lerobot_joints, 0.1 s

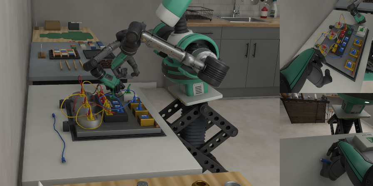R joints 91 58 -100 104 112 -108 -90, 324 -283 13, -25 -45 -86, -87 50 -1, 14, tips 18 27 107, 18 67 108, 6 43 74, -10 40 66, -21 40 59. L joints 91 84 -55 97 119 -100 -10, 401 368 261, -42 -13 -90, -73 63 25, 12, tips 17 -28 106, 18 -66 107, 7 -44 74, -10 -40 66, -21 -39 60. Torso joints 195. Base. Camera 763 1915 680, -24 -93 -29, -97 24 4
{"right_j1.pos": 90.5, "right_j2.pos": 57.5, "right_j3.pos": -99.9, "right_j4.pos": 104.0, "right_j5.pos": 111.7, "right_j6.pos": -107.8, "right_j7.pos": -90.4, "right_grip.pos": 14, "right_thumb_x.pos": 17.5, "right_thumb_y.pos": 26.5, "right_thumb_z.pos": 106.7, "right_index_x.pos": 17.5, "right_index_y.pos": 67.0, "right_index_z.pos": 107.7, "right_middle_x.pos": 5.8, "right_middle_y.pos": 43.4, "right_middle_z.pos": 74.4, "right_ring_x.pos": -10.4, "right_ring_y.pos": 40.3, "right_ring_z.pos": 65.8, "right_little_x.pos": -21.4, "right_little_y.pos": 39.5, "right_little_z.pos": 59.0, "left_j1.pos": 90.9, "left_j2.pos": 84.3, "left_j3.pos": -54.9, "left_j4.pos": 97.2, "left_j5.pos": 119.4, "left_j6.pos": -100.1, "left_j7.pos": -9.7, "left_grip.pos": 12, "left_thumb_x.pos": 17.0, "left_thumb_y.pos": -28.0, "left_thumb_z.pos": 106.0, "left_index_x.pos": 17.8, "left_index_y.pos": -65.6, "left_index_z.pos": 107.4, "left_middle_x.pos": 6.6, "left_middle_y.pos": -43.7, "left_middle_z.pos": 74.4, "left_ring_x.pos": -9.6, "left_ring_y.pos": -40.0, "left_ring_z.pos": 65.8, "left_little_x.pos": -20.9, "left_little_y.pos": -38.6, "left_little_z.pos": 59.7, "t1.pos": 194.7, "forward.pos": 0.0, "left.pos": 0.0, "turn_left.pos": 0.0}

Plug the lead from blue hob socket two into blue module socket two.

{"right_j1.pos": 89.9, "right_j2.pos": 57.2, "right_j3.pos": -100.1, "right_j4.pos": 103.5, "right_j5.pos": 111.2, "right_j6.pos": -107.3, "right_j7.pos": -90.7, "right_grip.pos": 14, "right_thumb_x.pos": 17.6, "right_thumb_y.pos": 26.3, "right_thumb_z.pos": 106.7, "right_index_x.pos": 17.5, "right_index_y.pos": 67.1, "right_index_z.pos": 107.6, "right_middle_x.pos": 5.8, "right_middle_y.pos": 43.5, "right_middle_z.pos": 74.5, "right_ring_x.pos": -10.4, "right_ring_y.pos": 40.3, "right_ring_z.pos": 65.7, "right_little_x.pos": -21.7, "right_little_y.pos": 39.5, "right_little_z.pos": 58.4, "left_j1.pos": 90.9, "left_j2.pos": 84.3, "left_j3.pos": -54.9, "left_j4.pos": 97.2, "left_j5.pos": 119.4, "left_j6.pos": -100.1, "left_j7.pos": -9.7, "left_grip.pos": 12, "left_thumb_x.pos": 16.9, "left_thumb_y.pos": -27.2, "left_thumb_z.pos": 106.0, "left_index_x.pos": 17.8, "left_index_y.pos": -66.2, "left_index_z.pos": 107.2, "left_middle_x.pos": 6.6, "left_middle_y.pos": -43.7, "left_middle_z.pos": 74.6, "left_ring_x.pos": -9.6, "left_ring_y.pos": -40.0, "left_ring_z.pos": 65.6, "left_little_x.pos": -21.0, "left_little_y.pos": -39.1, "left_little_z.pos": 59.4, "t1.pos": 194.7, "forward.pos": 0.0, "left.pos": 0.0, "turn_left.pos": 0.0}
